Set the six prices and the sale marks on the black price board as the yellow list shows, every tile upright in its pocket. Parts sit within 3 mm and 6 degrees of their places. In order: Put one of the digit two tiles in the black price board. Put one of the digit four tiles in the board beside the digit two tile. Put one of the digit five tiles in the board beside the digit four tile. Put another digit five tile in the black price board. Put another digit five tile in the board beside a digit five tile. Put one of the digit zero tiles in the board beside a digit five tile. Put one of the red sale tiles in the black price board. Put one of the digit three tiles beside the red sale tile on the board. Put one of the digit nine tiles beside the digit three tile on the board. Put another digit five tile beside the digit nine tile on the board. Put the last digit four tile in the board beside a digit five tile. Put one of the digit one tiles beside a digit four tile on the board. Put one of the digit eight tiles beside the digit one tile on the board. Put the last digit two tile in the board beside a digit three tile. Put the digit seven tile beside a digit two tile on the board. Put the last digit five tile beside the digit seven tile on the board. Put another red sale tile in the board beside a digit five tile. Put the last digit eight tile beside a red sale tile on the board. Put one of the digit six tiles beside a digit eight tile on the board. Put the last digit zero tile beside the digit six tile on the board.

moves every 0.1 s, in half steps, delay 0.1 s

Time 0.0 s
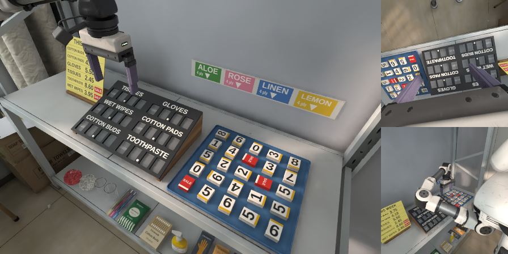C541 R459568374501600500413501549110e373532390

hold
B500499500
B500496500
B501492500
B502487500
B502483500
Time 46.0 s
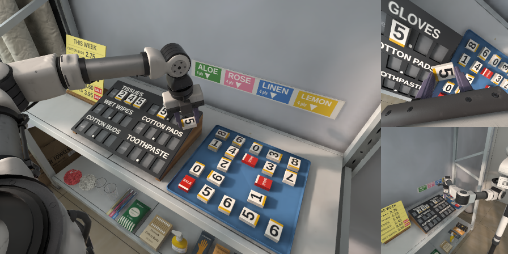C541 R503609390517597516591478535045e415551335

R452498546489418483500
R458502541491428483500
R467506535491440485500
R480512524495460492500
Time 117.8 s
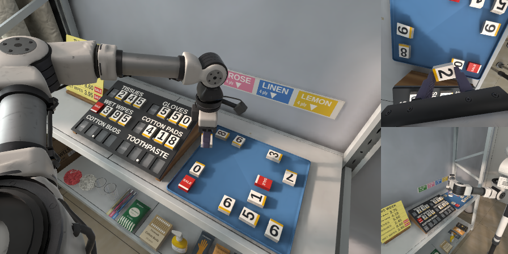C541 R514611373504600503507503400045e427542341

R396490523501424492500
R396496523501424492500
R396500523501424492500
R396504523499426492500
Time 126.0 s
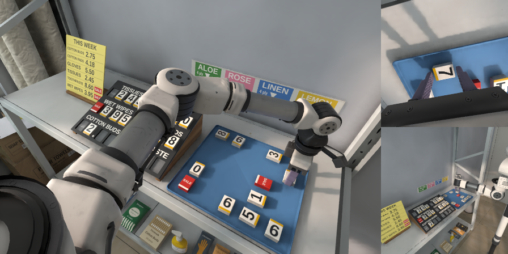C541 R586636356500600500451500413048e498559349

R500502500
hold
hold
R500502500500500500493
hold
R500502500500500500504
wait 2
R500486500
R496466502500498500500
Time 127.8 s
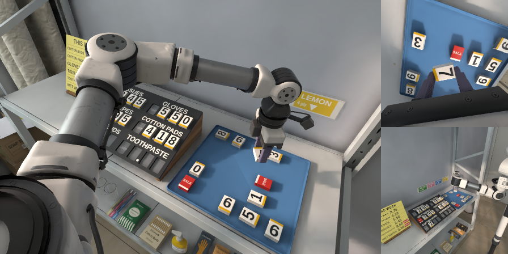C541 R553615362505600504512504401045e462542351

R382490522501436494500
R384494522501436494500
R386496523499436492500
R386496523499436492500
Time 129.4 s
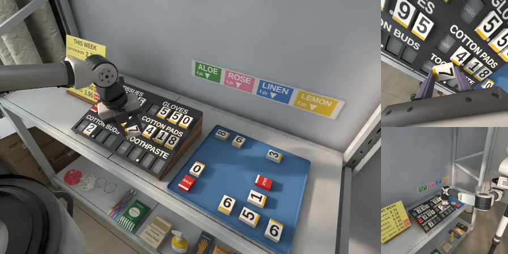C541 R454616383516597516588479542045e391540304

R386518525493438485500
R391520527493440485500
R408526524495448488500
R426530520495458492500
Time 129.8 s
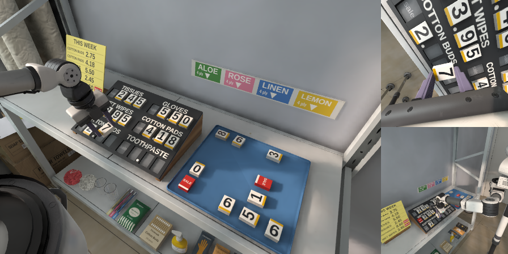C541 R431621389520596519559473576045e386545296

R457530514496474496500
R483526511
R499516506500498500500
hold
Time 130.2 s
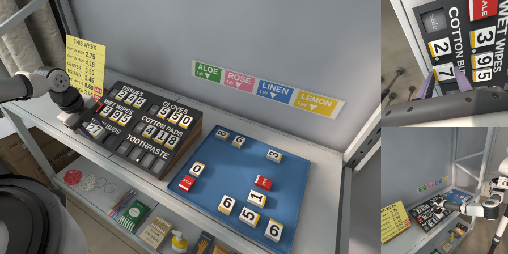C541 R425626391519596519549473583045e386548297

hold
hold
R502506502500500498500
R504514504
R503516506
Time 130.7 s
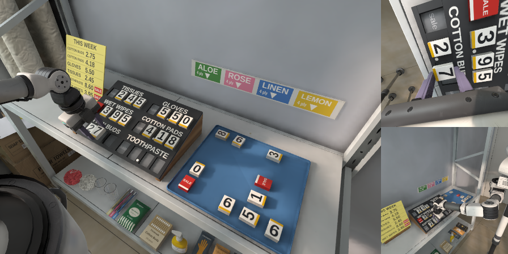C541 R425627391520596519549473583045e386549297

R501512506
R499508506
R499506506502500500500
R502508504508498503500
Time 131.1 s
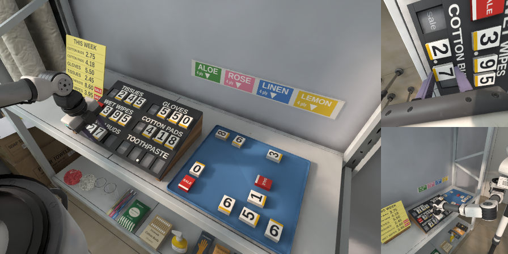C541 R426629393520596519549473583045e386550298

R502508502514496505510
R502506500512496503509
hold
hold
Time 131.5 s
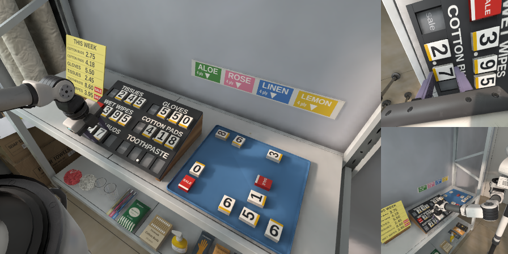C541 R426631393517595527548468582045e385550296

hold
hold
hold
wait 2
R502486494500506502500
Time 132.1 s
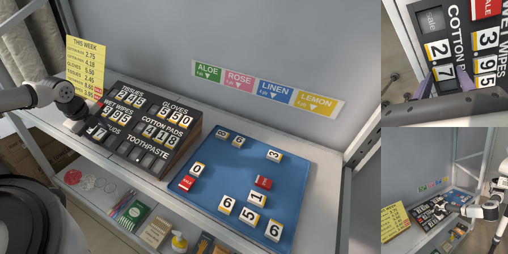C541 R426631393518595527547468582054e385550296

R509474485501514506500
R528470472505536512500
R549474462507558517500
R564480457506572521500
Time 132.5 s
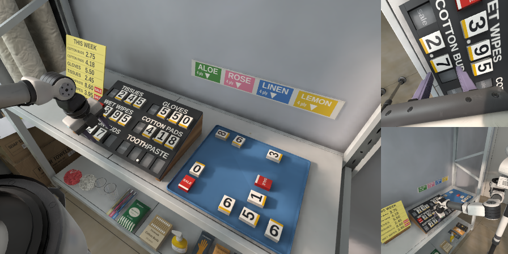C541 R432625388516595526569470566054e385545294

R572486456508580523500
R576490454508584523500
R576492454506584523500
R576492454506584523500
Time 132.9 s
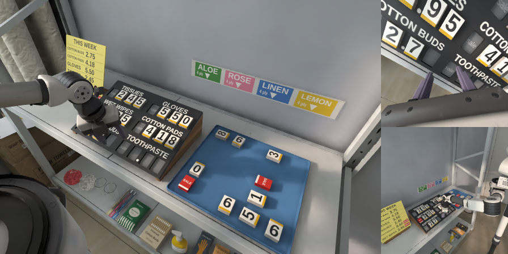C541 R448622378514597522598483512054e387541296

R578494456506584521500
R576496458506582519500
R576498458504582518500
R576498456504582518500
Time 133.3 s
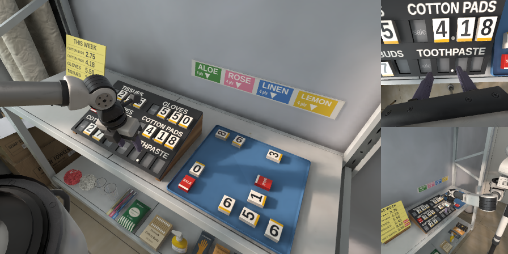C541 R464622369512598519588499453054e391537303

R578498456503584516500
R578498456503586516500
R576498458503586516500
R576500458503584514500
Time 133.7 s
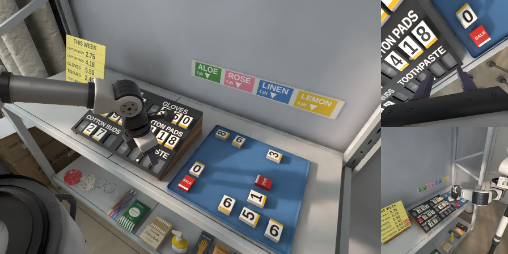C541 R481621359509598515542510410054e398535313

R576500458501582514500
R576500458501584514500
R576502458501586512500
R578502458501586512500
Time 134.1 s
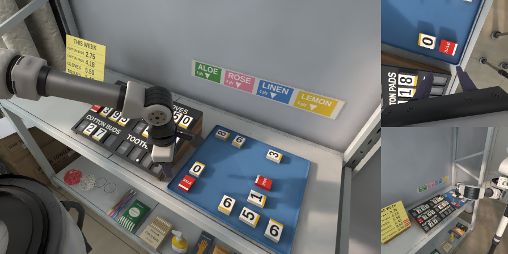C541 R497621350507599511480512403054e410534326

R578502458501586512500
R578502458499586510500
R576504458497584510500
R576504458499584508500
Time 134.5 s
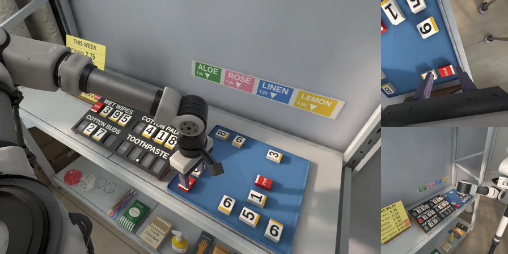C541 R514622341505600507426508434054e426534338

R576506460499584508500
R578508458497586508500
R578508458495586508500
R578510458496586506500
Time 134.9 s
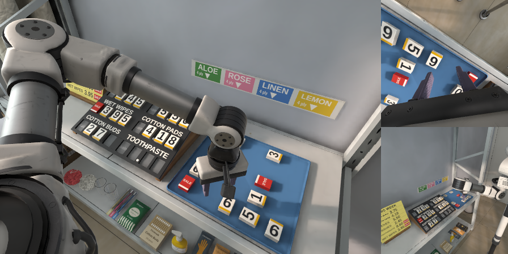C541 R530623332502600504400502491054e445537347

R576514460498584504500
R567520463496576504500
R557524471496564502500
R536528481498540500500
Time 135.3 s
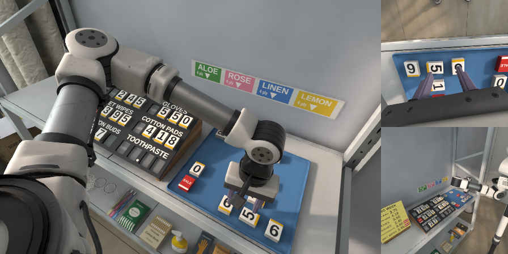C541 R545627324500600500411500545054e463543352

R517528491500520500500
R506518497
hold
hold
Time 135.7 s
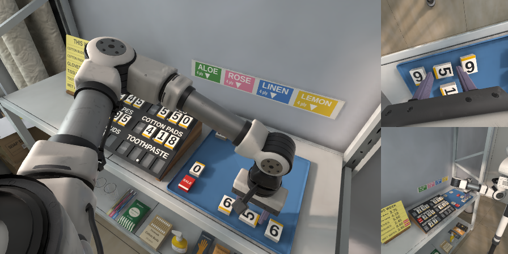C541 R547631322500600500415500553054e467545352

hold
R506506502
R510512505
R508514505
R502514502
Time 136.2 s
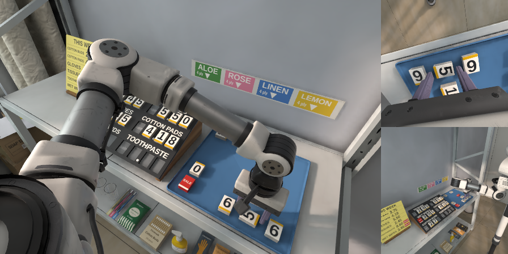C541 R549633323500600500415500553054e468547353

R500516500
R500516500500500500486
R500510500
R500504500
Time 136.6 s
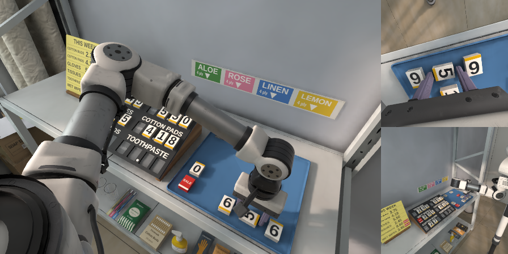C541 R549636323500600500415500553054e469548353

hold
hold
hold
hold
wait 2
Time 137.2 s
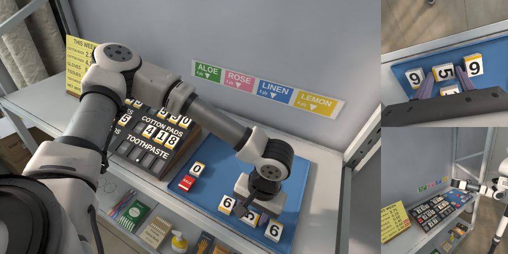C541 R549636323500600500415500553045e469548353

hold
hold
R498484500500496500493
R492466503500490500500
R473458516500468498504
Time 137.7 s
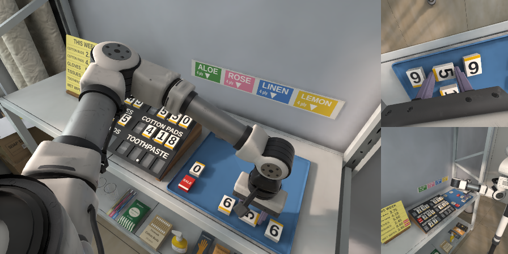C541 R548633324500600500413500550045e467546353

R450460526502444498500
R435466533502426496500
R429474534502416496500e409478478
R427482538501414494500
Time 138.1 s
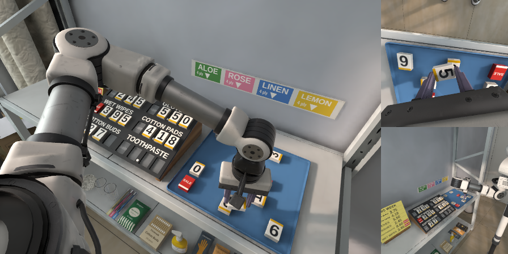C541 R535626330503600502400503502045e450540349

R427488538501414494500
R429488538501414494500
R429490536501414494500
R429492536501416494500
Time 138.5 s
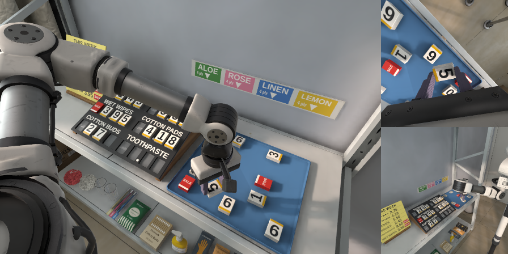C541 R520623338505600505419507442045e431537342

R429494538499416492500
R429496538499414492500
R427496538499412492500
R427496538497414490500
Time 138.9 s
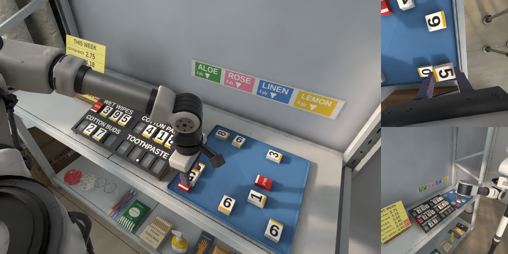C541 R504622347507599508470510405045e415535331

R427496538497414490500
R429496538497416490500
R431496538497416490500
R429498538495416488500
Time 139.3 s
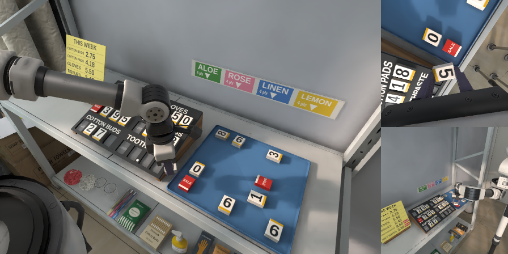C541 R489621355510599510532507406045e403534319

R429500538495416488500
R427500538495416488500
R427500538493414487500
R429500538493414485500e466516453
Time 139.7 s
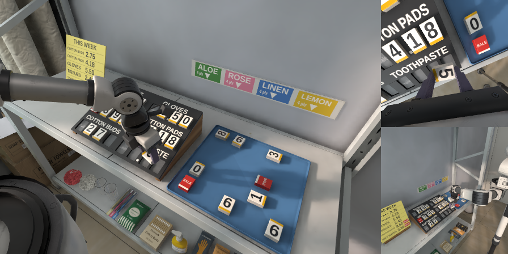C541 R473621363513598513582497443045e395535308

R429500538493416485500e471514457
R428500540493416485500e477510462
R429502538491416485500e485504469
R431504538491418483500
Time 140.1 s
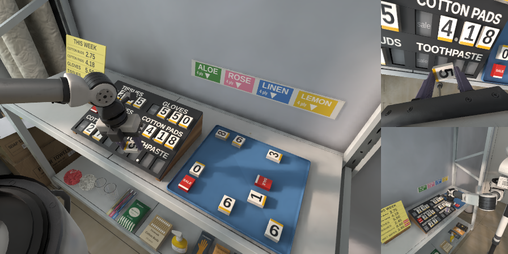C541 R458621372515598515599484503045e390538300

R428504540491418483500
R428504540489416483500
R431506538489418483500
R439510537491426483500
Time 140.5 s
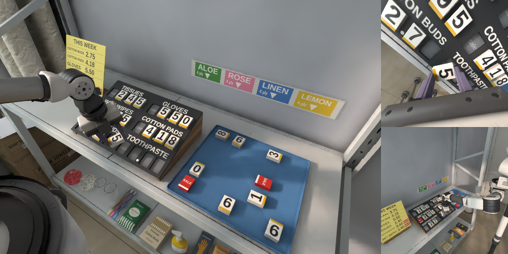C541 R442622380518597518576475560045e387539296

R449514532491438485500
R466516521495458492500
R485516513498478496500
R496512506500492498500
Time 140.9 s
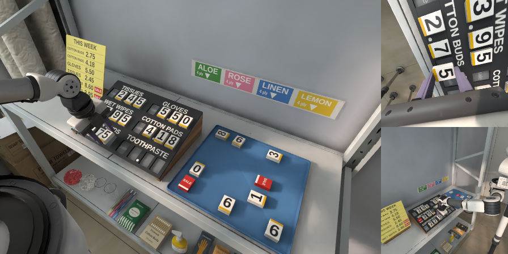C541 R435625385519596520550473582045e387542296

hold
hold
hold
R500498500498500500500
R500500502
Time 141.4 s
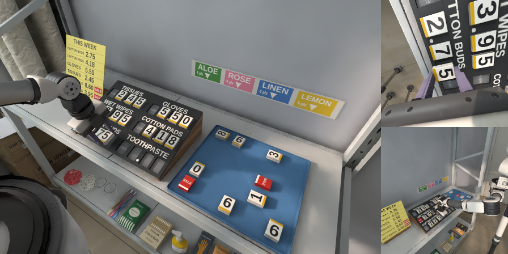C541 R435626385519596520549473583045e387542296

R504508504500500498500
R506516504
R504516504500500498500
R501512506
